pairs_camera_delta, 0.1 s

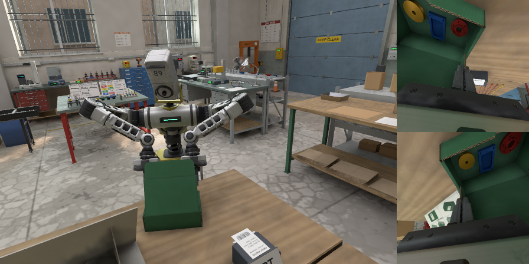R -222 240 1021, 6 97 -25, 99 -8 -7, 2. L -13 226 1028, 10 96 -25, 99 -6 14, 2. Base. Camera 1541, -5 -94 -34

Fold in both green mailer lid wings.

R: position x=-2 y=+9 z=+15 rotation rx=-7.3 ry=-1.3 rz=+0.1 grip=-2 | L: position x=+1 y=+9 z=+16 rotation rx=-7.3 ry=+2.2 rz=-0.3 grip=-2 | base forward=+0 left=+0 turn_left=+0.0
